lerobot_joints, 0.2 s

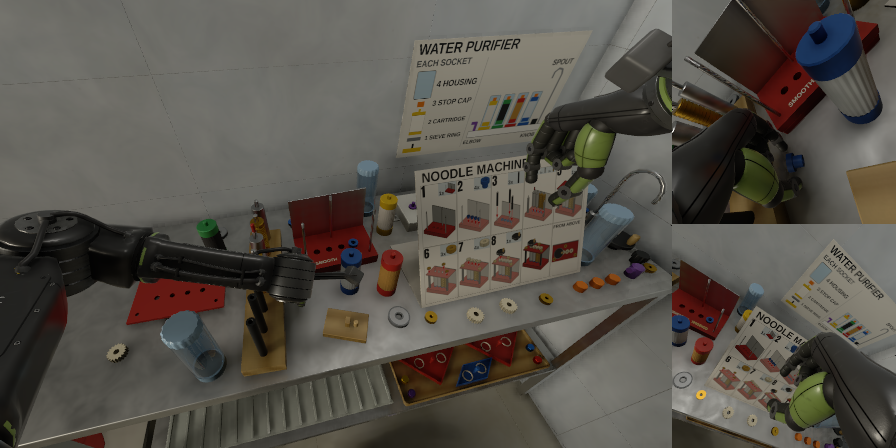R joints 92 63 -51 119 84 -98 42, 421 -259 1178, 0 0 -100, 98 18 0, 18, tips 15 24 124, 15 71 125, 7 43 74, -10 40 66, -21 39 59. L joints 80 29 -107 112 37 -83 101, 465 93 848, -1 8 -100, -99 -14 0, 22, tips 15 -21 124, 15 -73 125, 7 -43 74, -10 -40 66, -22 -39 59. Torso joints 427. Base. Head 2 44. Camera 105 1 1401, 72 3 -69, 4 -100 0
{"right_j1.pos": 91.9, "right_j2.pos": 63.4, "right_j3.pos": -51.0, "right_j4.pos": 119.2, "right_j5.pos": 84.4, "right_j6.pos": -98.5, "right_j7.pos": 42.1, "right_grip.pos": 19, "right_thumb_x.pos": 14.7, "right_thumb_y.pos": 23.6, "right_thumb_z.pos": 124.0, "right_index_x.pos": 15.1, "right_index_y.pos": 70.8, "right_index_z.pos": 125.1, "right_middle_x.pos": 6.6, "right_middle_y.pos": 43.1, "right_middle_z.pos": 74.2, "right_ring_x.pos": -9.8, "right_ring_y.pos": 40.2, "right_ring_z.pos": 66.0, "right_little_x.pos": -21.4, "right_little_y.pos": 38.6, "right_little_z.pos": 59.1, "left_j1.pos": 80.4, "left_j2.pos": 29.0, "left_j3.pos": -106.6, "left_j4.pos": 111.6, "left_j5.pos": 36.8, "left_j6.pos": -83.3, "left_j7.pos": 100.7, "left_grip.pos": 23, "left_thumb_x.pos": 15.3, "left_thumb_y.pos": -21.1, "left_thumb_z.pos": 124.4, "left_index_x.pos": 15.0, "left_index_y.pos": -72.6, "left_index_z.pos": 125.2, "left_middle_x.pos": 6.7, "left_middle_y.pos": -43.3, "left_middle_z.pos": 73.8, "left_ring_x.pos": -9.6, "left_ring_y.pos": -40.0, "left_ring_z.pos": 66.0, "left_little_x.pos": -21.5, "left_little_y.pos": -39.5, "left_little_z.pos": 59.4, "t1.pos": 427.0, "forward.pos": 0.0, "left.pos": 0.0, "turn_left.pos": 0.0, "pan.pos": 2.0, "tilt.pos": 43.5}

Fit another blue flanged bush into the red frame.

{"right_j1.pos": 91.4, "right_j2.pos": 63.7, "right_j3.pos": -51.1, "right_j4.pos": 119.6, "right_j5.pos": 84.2, "right_j6.pos": -98.0, "right_j7.pos": 42.2, "right_grip.pos": 19, "right_thumb_x.pos": 14.8, "right_thumb_y.pos": 23.9, "right_thumb_z.pos": 124.0, "right_index_x.pos": 15.0, "right_index_y.pos": 70.6, "right_index_z.pos": 125.0, "right_middle_x.pos": 6.6, "right_middle_y.pos": 43.2, "right_middle_z.pos": 74.5, "right_ring_x.pos": -9.8, "right_ring_y.pos": 40.4, "right_ring_z.pos": 65.5, "right_little_x.pos": -21.1, "right_little_y.pos": 38.6, "right_little_z.pos": 59.1, "left_j1.pos": 79.8, "left_j2.pos": 28.6, "left_j3.pos": -107.7, "left_j4.pos": 110.8, "left_j5.pos": 35.8, "left_j6.pos": -82.3, "left_j7.pos": 101.5, "left_grip.pos": 23, "left_thumb_x.pos": 15.3, "left_thumb_y.pos": -20.9, "left_thumb_z.pos": 124.2, "left_index_x.pos": 14.7, "left_index_y.pos": -72.3, "left_index_z.pos": 125.1, "left_middle_x.pos": 6.6, "left_middle_y.pos": -43.4, "left_middle_z.pos": 73.5, "left_ring_x.pos": -9.6, "left_ring_y.pos": -40.0, "left_ring_z.pos": 66.1, "left_little_x.pos": -21.5, "left_little_y.pos": -39.6, "left_little_z.pos": 59.1, "t1.pos": 430.3, "forward.pos": 0.0, "left.pos": -0.2, "turn_left.pos": 0.0, "pan.pos": 2.1, "tilt.pos": 43.5}
